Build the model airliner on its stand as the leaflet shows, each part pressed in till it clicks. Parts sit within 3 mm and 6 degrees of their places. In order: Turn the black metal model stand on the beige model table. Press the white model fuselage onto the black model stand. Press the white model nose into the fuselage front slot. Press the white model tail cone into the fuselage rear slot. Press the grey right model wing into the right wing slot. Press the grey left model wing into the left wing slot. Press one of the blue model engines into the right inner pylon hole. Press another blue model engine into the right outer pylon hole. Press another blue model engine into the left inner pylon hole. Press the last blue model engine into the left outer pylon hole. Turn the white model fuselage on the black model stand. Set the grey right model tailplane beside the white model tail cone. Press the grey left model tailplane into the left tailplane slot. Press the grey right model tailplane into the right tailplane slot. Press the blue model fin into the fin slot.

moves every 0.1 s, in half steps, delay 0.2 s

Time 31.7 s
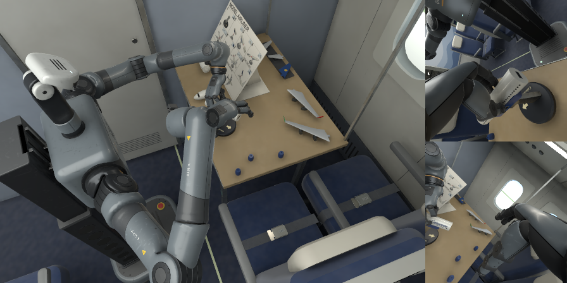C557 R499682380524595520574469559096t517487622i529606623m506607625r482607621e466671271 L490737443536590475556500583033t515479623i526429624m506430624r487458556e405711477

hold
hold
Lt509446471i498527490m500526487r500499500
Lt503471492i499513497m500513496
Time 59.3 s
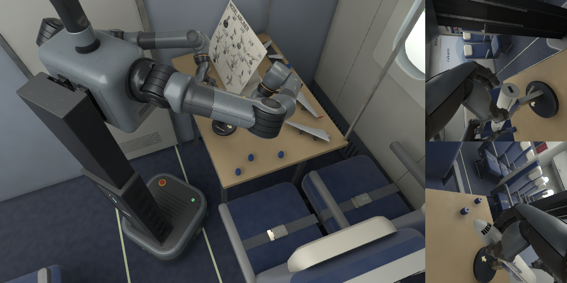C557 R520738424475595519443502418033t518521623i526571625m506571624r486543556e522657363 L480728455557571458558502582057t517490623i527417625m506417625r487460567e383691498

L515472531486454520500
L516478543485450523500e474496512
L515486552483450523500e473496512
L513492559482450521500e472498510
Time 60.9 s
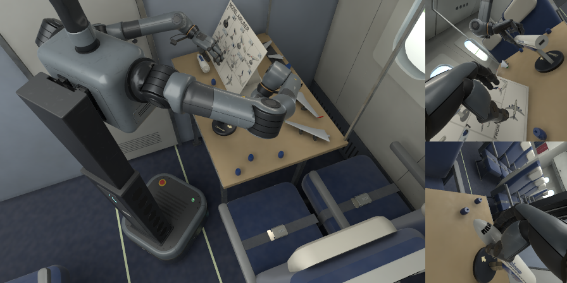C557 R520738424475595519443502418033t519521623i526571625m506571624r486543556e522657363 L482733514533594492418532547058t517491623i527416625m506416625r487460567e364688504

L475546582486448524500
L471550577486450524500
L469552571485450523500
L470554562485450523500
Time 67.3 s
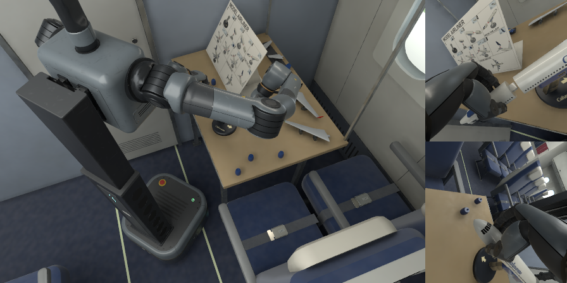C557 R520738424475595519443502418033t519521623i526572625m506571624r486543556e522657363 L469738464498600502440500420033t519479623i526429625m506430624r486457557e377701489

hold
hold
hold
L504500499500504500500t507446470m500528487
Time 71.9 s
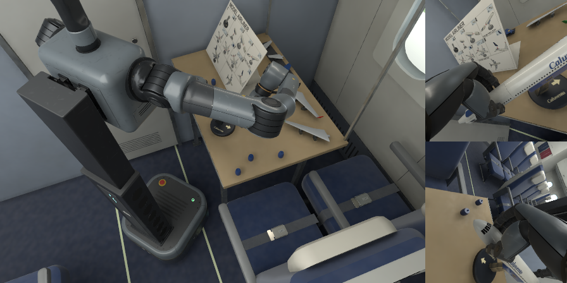C557 R519738423475595519448503415035t518520623i526571625m506571625r486543556e522655361 L469738456498600503444501417035t514479623i526427625m506428625r486457557e382703484

Rt501500499i500503500m500503500 Lt500502500i500499500m500499500
Rt502501499i500504500m500503500 Lt500502499i500499499m500499499
Rt501498499i501506500m500506500r500499502 Lt500506499i500497499m500497499r500501501
Rt501493500i501510500m500510500r500498505 Lt501510500i501491499m500490499r500501505
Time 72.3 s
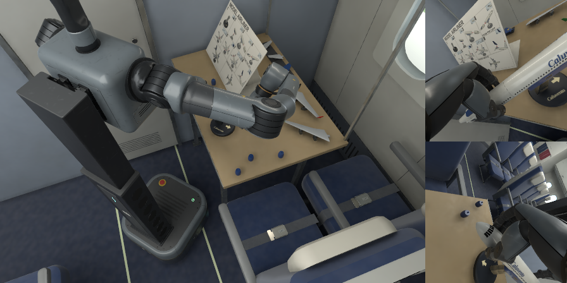C557 R519738421475595518448502414041t517515623i526574625m506573625r486543556e522655361 L468738456497600502444500417040t515481623i526424625m506425625r486457557e381704484

Rt500492500i501510500m500510500r500497506 Lt502509501i501488500m500488500
Rt499495501i501506500m500505500r500498507 L499500496t502505501i501490500m500489499r500501505
Ri500501500r500499505 Li501494500m500494499r500501505
Rt499502501r500500504 Li500501500m500501500r500501505
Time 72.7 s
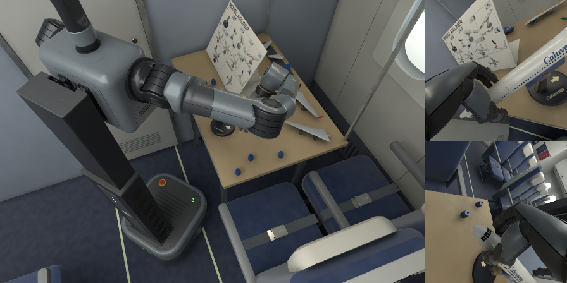C557 R519738421474595517448502414061t518506623i527584625m506583625r487540563e522655361 L468738456497600502444500417063t516490623i527411624m506411624r487459562e381704484

Rt499503500 Li499506500m500506501
Rt499505500 Li499507500m500507501
Rr500500501
Rt499505500 Li500505500
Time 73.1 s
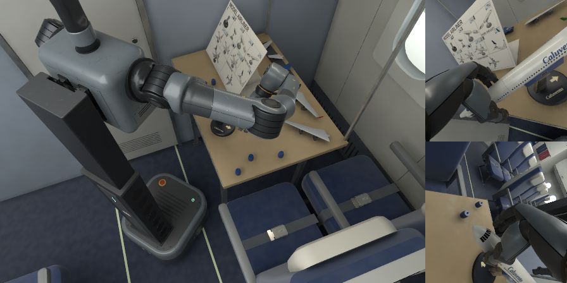C557 R519738421474595517448502414059t517507624i527583625m506583625r487540566e522655361 L468738456497600502444500417059t517490624i527414624m506415625r487460567e381704484

R497496499t499505500 L497498497m500503500
R499480496t499505500 L497486497i500504500
R502462495t499505500 L497472499i500504500m500503499
R504450494 L497460499i500504500
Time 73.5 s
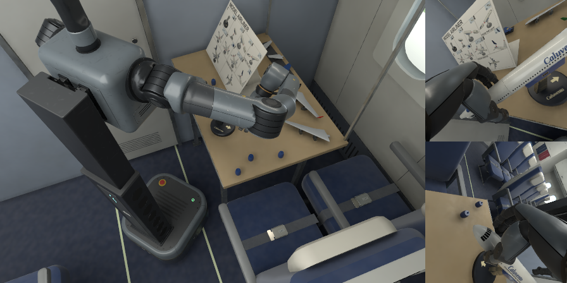C557 R519737421474595517448502414057t516509624i527583625m506583625r487540567e522654361 L468738456496600502444500417058t517490624i527416624m506416625r487460567e381704484

R511448494t500501500i500497500m500497500 L497458499m500501500e515492505
R526448490t501498500i499492500m500491500 L500464500i500499500m500499500e515490505
R546452485t501497500i499488500m500488500 L500472500
R573470478501500497500i499488500m500488500 L501484502i500498500m500499500
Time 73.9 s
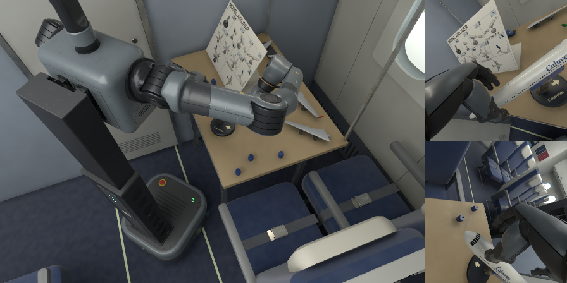C557 R523724419475595517448502414050t516512624i526579625m506578625r487540567e522647359 L468729456497600502444500417055t517490624i527419624m506418624r487460567e383702485

R592494473504502494500t500507499i500498499m500498499 L500494500
R602516477512502487500t502528495i499492498m500492496r500500498
R603532486520502478500t500504500i500496500m500497500r500501500
R599542496526502471500t500502501i500497501r500500501
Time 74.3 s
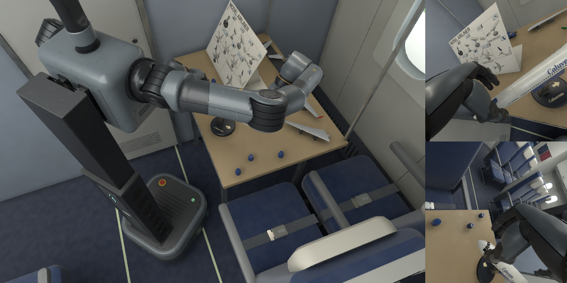C557 R543724415481595524448511415027t517525622i526569624m506568623r487540566e521644358 L468727456497600502444500417056t517490624i527418624m506417624r487460567e384702485

R596548501529502468500t499498502i500500501r500500501
R593554504531502467500
R592558507530502466500t500505500
R589566510530502466500t502518496i499491498m500492497r500500498
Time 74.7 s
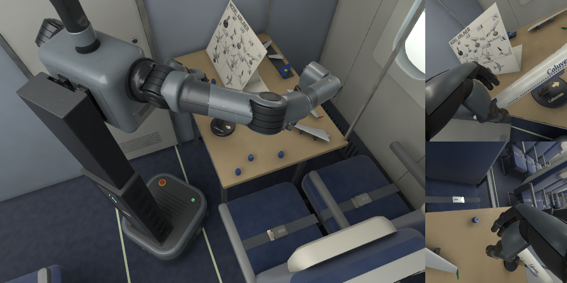C557 R565734416502590544452539421027t517524624i525568625m506567625r487540567e521646357 L468727456497600502444500417056t517490624i527418624m506417624r487460567e384702485

R583572512530502466500t500502500i500499500m500501500r500499500
R569576515529502468500i500501500m500501500r500500501
R555576516526502471500r500500501
R533564514518502479500
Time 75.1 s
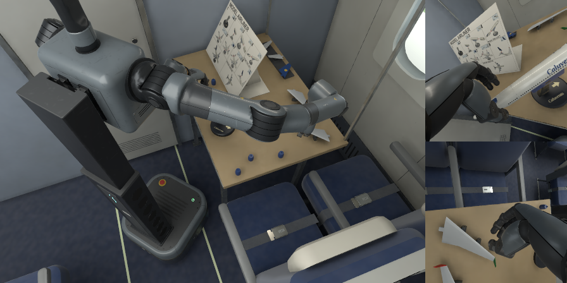C557 R582749419521576561463564433021t517529623i525566624m506566624r487540567e520656357 L468727456497600502444500417056t517490624i527418624m506417624r487460567e384702485

R517548511512502487500
R507526506506502493500
hold
R498502501
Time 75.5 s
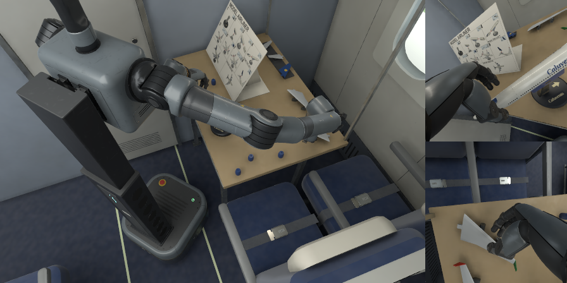C557 R586757421528570566468572438023t517527624i525567624m506566624r487540567e519664359 L468727456497600502444500417056t517490624i527418624m506417624r487460567e384702485

hold
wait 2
R501498502
R499498503
hold
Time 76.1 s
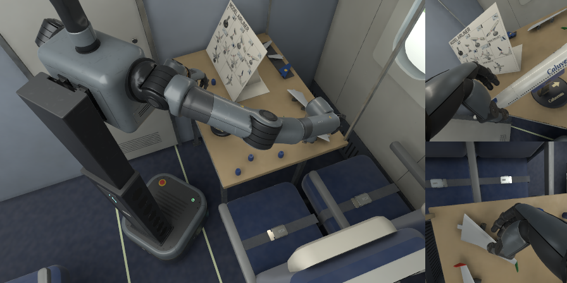C557 R586757421528570566468572438023t517527624i525567624m506566624r487540567e519664359 L468727456497600502444500417056t517490624i527418624m506417624r487460567e384702485

hold
hold
R502518506500498500500
R502536512
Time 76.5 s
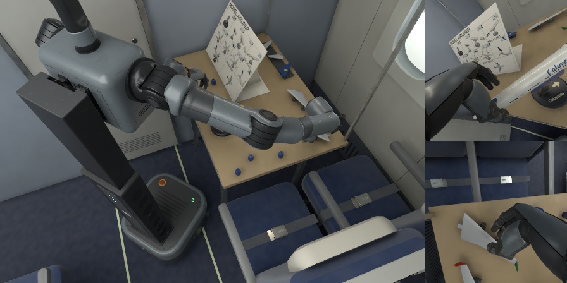C557 R586757421528570566468572438023t517527624i525567624m506566624r487540567e519664359 L468727456497600502444500417056t517490624i527418624m506417624r487460567e384702485

R502540518499498503500
R504532518
R504520518
R506508517500500500500
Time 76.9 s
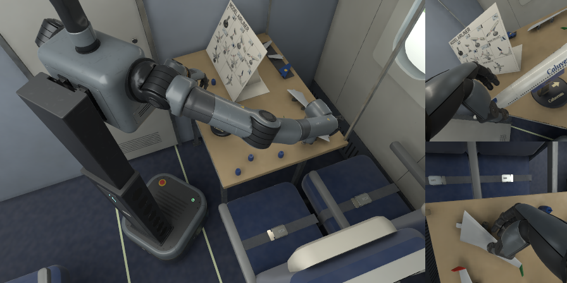C557 R587764424526570566468571437023t517527624i525567624m506566624r487540567e519671364 L468727456497600502444500417056t517490624i527418624m506417624r487460567e384702485

R507500514
R506500515
R503502509
hold
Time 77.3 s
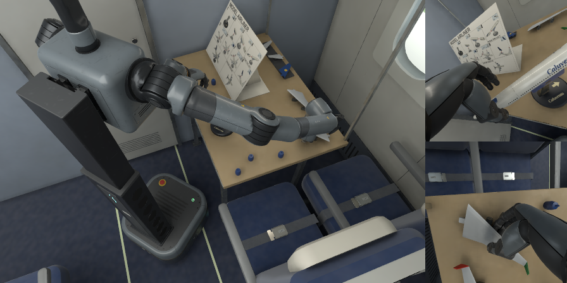C557 R588766427526570566468571437023t517527624i525567624m506566624r487540567e520673368 L468727456497600502444500417056t517490624i527418624m506417624r487460567e384702485

hold
R500498500
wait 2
Rt500506500i500496500m500496500
hold
Rt500506500i500496500m500496500
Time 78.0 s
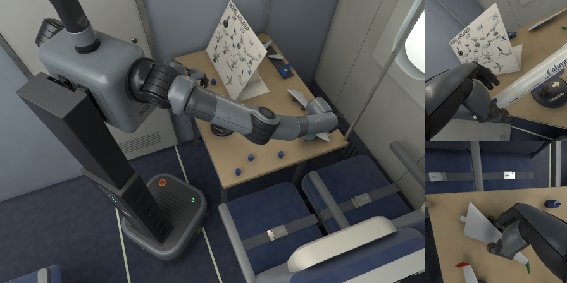C557 R588766428526570566468571437022t517528624i525566624m506566624r487540567e520673369 L468727456497600502444500417056t517490624i527418624m506417624r487460567e384702485

Rt500505500i500496500m500496500
Rt500505500i500496500m500496500
Rt500505500i500496500m500496500
Rt500505500i500495500m500495500
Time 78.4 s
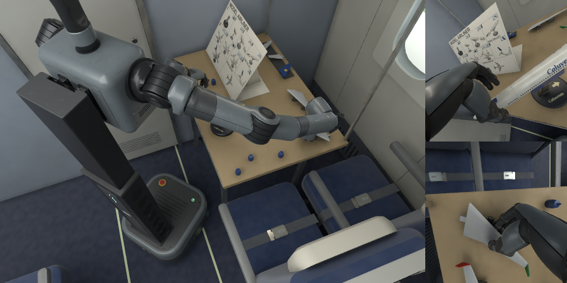C557 R588766428526570566468571437011t517534624i525562625m506562624r487540567e520673369 L468727456497600502444500417056t517490624i527418624m506417624r487460567e384702485

Rt500505500i500495500m500495500
Rt500500499i500497500m500501500
Rt501505498i500499499m500499499r500500499
Rt501509497i500498499m500497498r500500497
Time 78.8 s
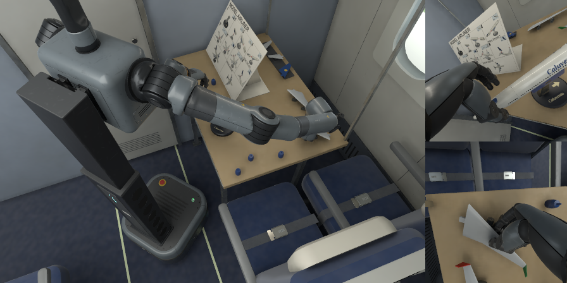C557 R588766428526570566468571437004t516537624i524558625m506558625r487540567e520673369 L468727456497600502444500417056t517490624i527418624m506417624r487460567e384702485

Rt501512496i500497498m500494497
Rt501510497i500496499r500500497
R498498501i500495498r500500497
R498490501r500500497
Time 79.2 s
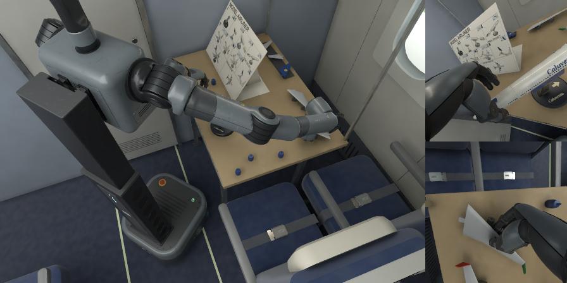C557 R588766428526570566468571437002t516539623i525558624m506558624r487540564e520673369 L468727456497600502444500417056t517490624i527418624m506417624r487460567e384702485

R500482500r500500497
R500470500r500500497
R500462500
R500460500m500496499r500501497
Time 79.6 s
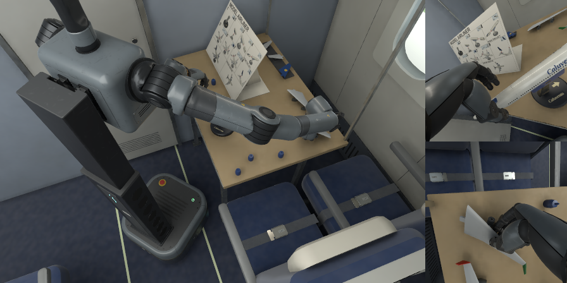C557 R588763428526570566468571437002t517539623i524558624m506558624r487540561e520671367 L468727456497600502444500417056t517490624i527418624m506417624r487460567e384702485

R499466498
R499480498
R498492501
Rr500501499
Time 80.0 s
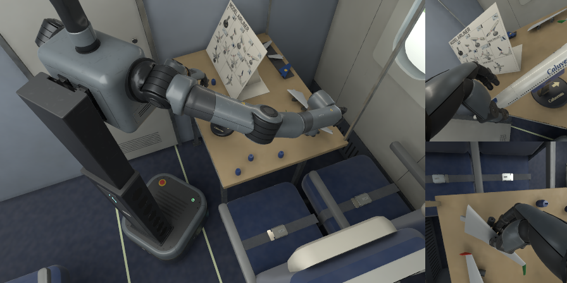C557 R588756428526570566468571437002t517539623i524558624m506558624r487541558e521666365 L468727456497600502444500417056t517490624i527418624m506417624r487460567e384702485

hold
R500496500501498502500t502515495i499493498m500493497r500501500
R495476498504492501500t505531484i499484494m500485492r500500502
R488450496511484500500t509546468i498475487m500477485
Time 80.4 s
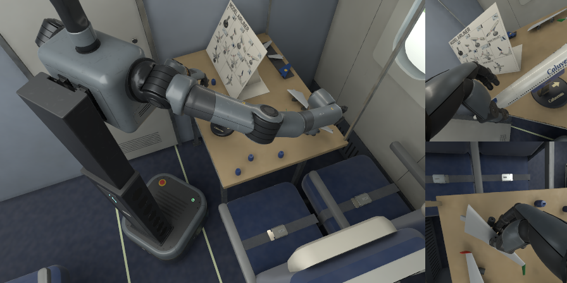C557 R588755428526570566468571437002t517539623i524558624m506558624r487542557e521666365 L468727456497600502444500417056t517490624i527418624m506417624r487460567e384702485

R471430491516476503500t510549462i498472484m500475483r500500501
R451422488520468503500t510549463i498471484m500474483r500501499
R432424484525464504500
R422430486525462504500t511547464
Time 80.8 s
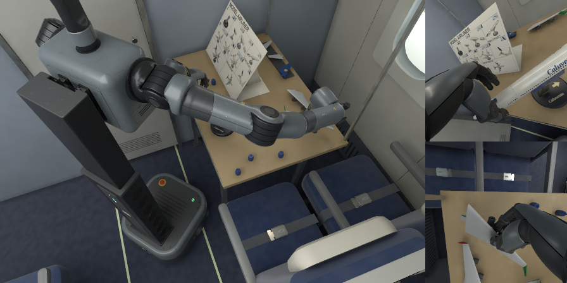C557 R582742427512563577477577440000t516542622i524558624m506557624r487542558e519656354 L468727456497600502444500417056t517490624i527418624m506417624r487460567e384702485

R428448488522468503500r500500499
R437464491518474502500
R442472493516476503500e477462472
R431472493517474505500e468500454
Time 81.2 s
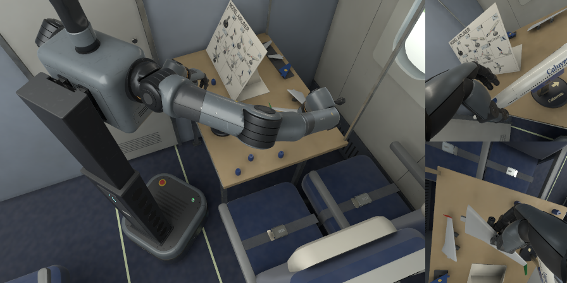C557 R568730425494552585488585448000t516542622i524557624m506557624r486543557e514640345 L468727456497600502444500417056t517490624i527418624m506417624r487460567e384702485

R417468488520470503500e451528431
R407464485522468503500e441548421
R401466485522468503500e435566428
R396472489522468503500e428578437
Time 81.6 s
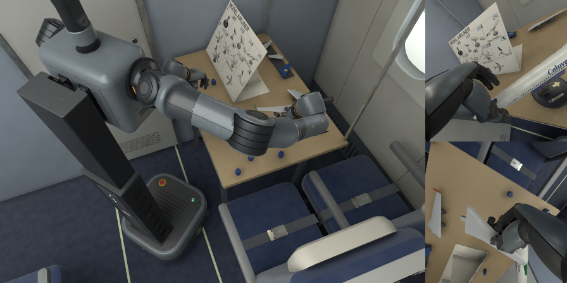C557 R551724423475540588496590457000t516542622i524557624m506557624r486543557e505644333 L468727456496600502444499417056t517490624i527418624m506417624r487460567e384702485

R394480490520468503500e426582448
R393484492518470504500e426576461
R393490492518472502500e432558472
R389494494518474502500e427552476
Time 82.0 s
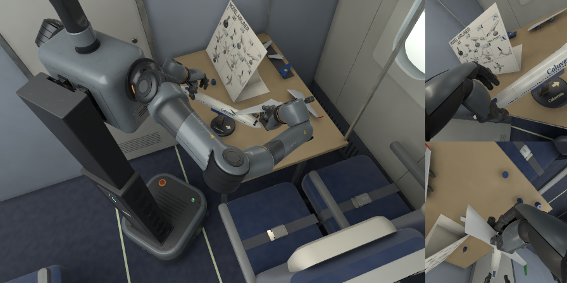C557 R525718420453525584503596473000t516542622i524557624m506557624r486543557e489659321 L468727456497600502444500417056t517490624i527418624m506417624r487460567e384702485

R387500493514478503500e423552481
R389506494510484503500e412560487 L502488499t500501500i500499500m500499500
R390514496e403550491 L506468498
R393526499503496501500e399542497 L524454489499500498500
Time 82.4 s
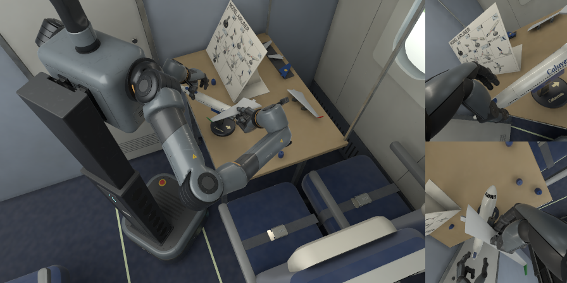C557 R501717417440517578505598483000t516542622i524557624m506557624r486543557e471671316 L468726456497600502444500417056t517490624i527417624m506417624r487460567e385702485

R400536500e412522498 L548452474496500495500
R420546502 L565470463490500484500
R446554503 L575494460481500471500
R464558507 L568518464475500462500
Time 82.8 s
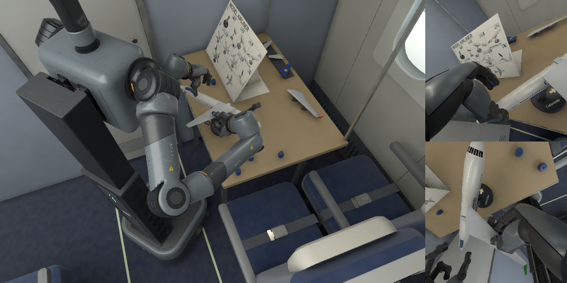C557 R481723417438515577505599484000t516542622i524557624m506557624r486543557e453676315 L475718452500600500444500417057t517490624i527417624m506416624r487460567e393700481

R476556509 L554532472475500460500
R483552511 L535538481477498466500
R491544512 L521534488482500475500e469516503
R497530510 L511526494490500484500
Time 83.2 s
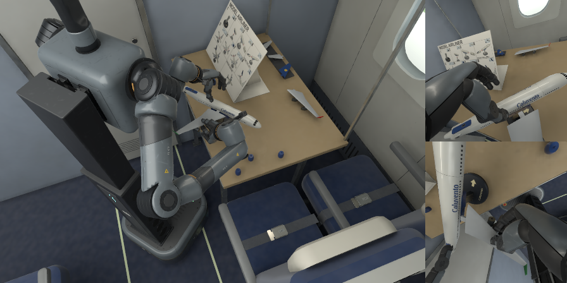C557 R474736419438515577505599485000t516542622i524557624m506557624r486543557e450679317 L490722444525596484444500417057t517491624i527417624m506416624r487460567e390704478

hold
L500504500499500496500
hold
Rt512547465
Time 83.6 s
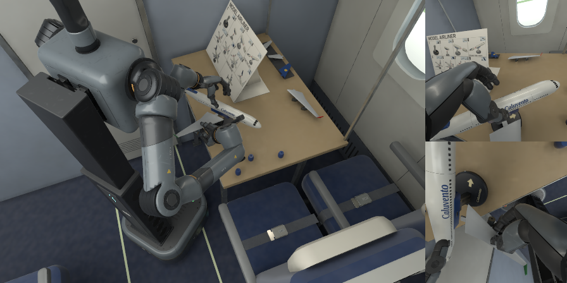C557 R474741420438515577505599484000t516542622i524557624m506557624r486543557e451682318 L492726443534591478444500417057t517491624i527417624m506416624r487460567e387705478

hold
R501500502 L502502499
R504502505497504499500 L504518499
R507504508497506497500 L506534498
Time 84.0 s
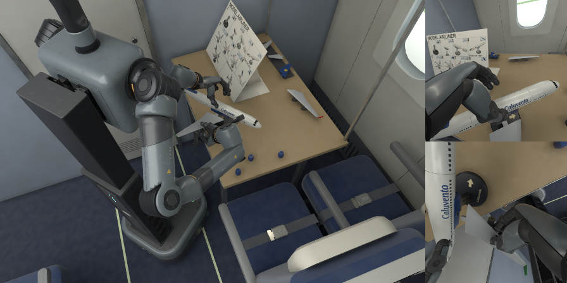C557 R473741420438516577505599484000t516542622i524557624m506557624r486543557e451682318 L492726443534591478444501417057t517491624i527417624m506416624r487460567e386705478

R505502507497504497500 L504538499
L503534497
L503528497
L503522497t500497500i500503500m500503500
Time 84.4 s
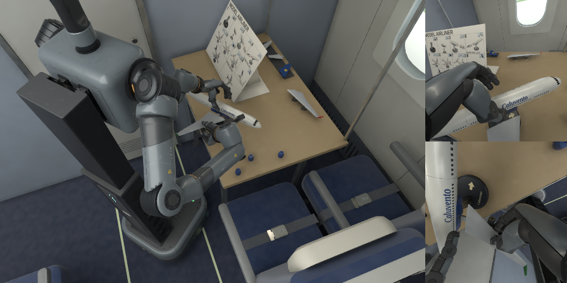C557 R475742421441518578506598482000t516542622i524557624m506557624r486543557e452682318 L493733443534591478444501417057t517491624i527417624m506416624r487460567e385706477

L503516497t500495500i499505500m500505500
L502508499t500495500
L500504500t500495500i500505500m500505500
Lt500496500i500505500m500505500
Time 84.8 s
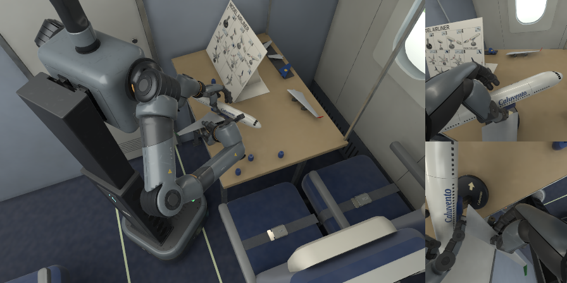C557 R475742421441518578506598482000t516542622i524557624m506557624r486543557e452682318 L494737442534591478444501417050t517487624i526421624m506420624r487460567e385707476

Rt512547465i498470483 Lt500496500m500505500
Lt500496500i500505500m500505500
Lt500496500i500504500m500499500
Lt500496500i500504500m500499500
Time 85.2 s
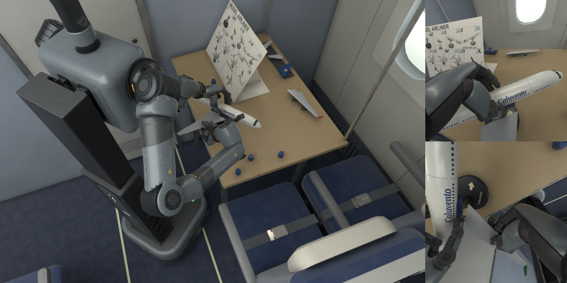C557 R474742421441518578506598482000t517542622i524557624m506557624r486543557e452682318 L494737442534591478444501417040t517482624i526426624m506425625r487460567e385707476

Lt500496500i500504500
Lt500496500i500499500
Lt500499500i500499500
L500500500t502479494i499511497m500510497r500500499
Lt505459483i498523493m500521492r500500497
Lt508447470i497531488m500529488
